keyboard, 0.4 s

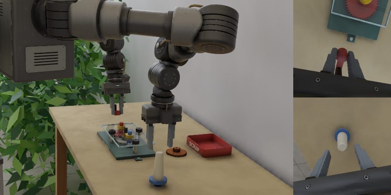R 64 490 1285, 0 100 0, 94 0 35, 54. L -94 554 1798, 11 95 -28, -94 0 -35, 24. Base. Camera 627, 1 26 97, 100 -5 0

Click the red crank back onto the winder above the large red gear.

L> d15 r46 s88 i11 j5 x24
